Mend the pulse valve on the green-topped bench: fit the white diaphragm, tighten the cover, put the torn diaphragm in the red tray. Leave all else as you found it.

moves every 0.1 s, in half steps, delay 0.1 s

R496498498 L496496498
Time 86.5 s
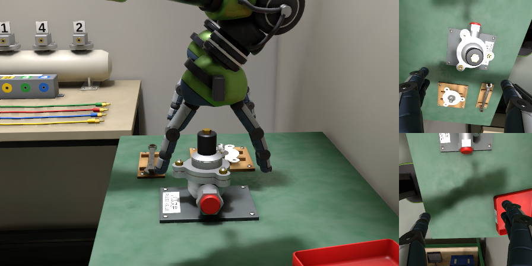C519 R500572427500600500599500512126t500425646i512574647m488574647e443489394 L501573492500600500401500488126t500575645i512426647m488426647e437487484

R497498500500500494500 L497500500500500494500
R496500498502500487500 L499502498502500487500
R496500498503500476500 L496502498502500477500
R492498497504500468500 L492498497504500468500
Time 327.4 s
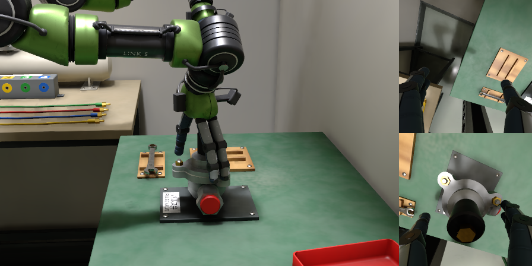C519 R496593481500600500551500414126t500425646i512573647m488574647e423521447 L497568587500600499533499406126t500575645i512427647m488426647e416520562

R557498541i500502499
R534498542i500501500
R506498537
R486498520
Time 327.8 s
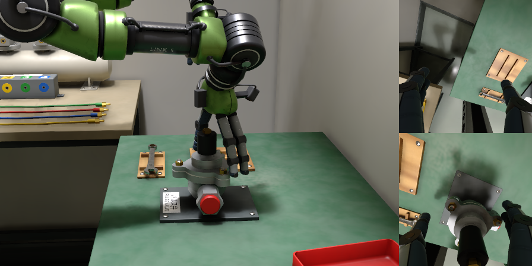C519 R504593488500600500551500414126t500425646i512575647m488574646e431519450 L497569587500600499533499405126t500575645i512427647m488426647e416520561

R479498503
R475500493
R475502487
R474504485m500496502
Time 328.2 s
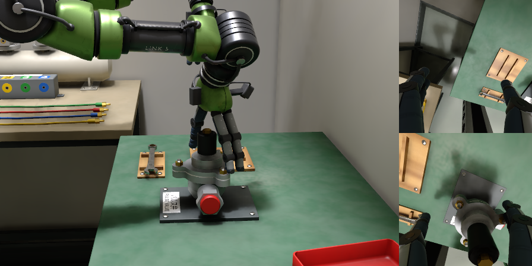C519 R501592489501600500552500415126t500425646i512574647m488578645e428520449 L497569587500600499533499406126t500575645i512427647m488426647e416520561

R470504484m500494503
R467502484m500491504
R470500487m500487506
R474500488m500486506
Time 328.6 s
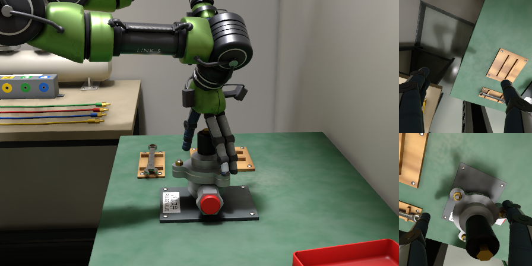C519 R497592486501600500552500415126t500425646i512575647m488580644e424520448 L497568587500600499533499405126t500575645i512427647m488426647e416520561

R474502488i500498500m500486505
R475504487
R471504485i500494502m500491503
R471504485i500490504
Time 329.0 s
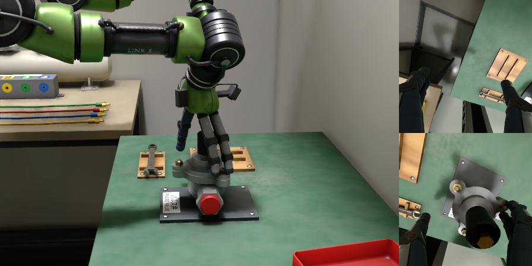C519 R494592485501600500552499415126t500425646i512582643m488568649e420521447 L497569587500600499533499406126t500575645i512427647m488426647e416520561

R474502485i500488505m500504499
R490502479i500486506m500507498
R513500475i500488505
R535502488i500490503m500504498
